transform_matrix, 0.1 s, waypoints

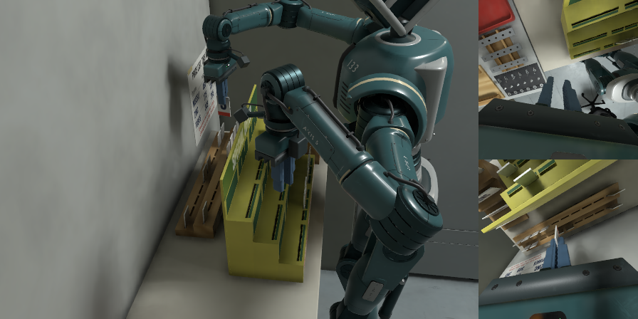R 482 -42 294, 0 0 -100, 16 99 0, 2. L 222 383 350, 0 0 -100, -43 -90 0, 20. Base. Camera 68 1135 922, 25 -79 -56, -96 -27 -6
right matrix: -0.986 0.164 0.001 0.482 0.164 0.986 -0.002 -0.042 -0.002 -0.002 -1.000 0.294; gripper: 0.002
left matrix: 0.902 -0.432 -0.001 0.222 -0.432 -0.902 0.001 0.383 -0.001 0.000 -1.000 0.350; gripper: 0.020
base: 0.000 0.000 0.000

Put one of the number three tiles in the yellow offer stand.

right matrix: -0.916 -0.400 -0.003 0.436 -0.400 0.916 0.005 0.008 0.001 0.006 -1.000 0.370; gripper: 0.000
left matrix: 0.902 -0.432 -0.001 0.222 -0.432 -0.902 0.000 0.382 -0.001 0.000 -1.000 0.349
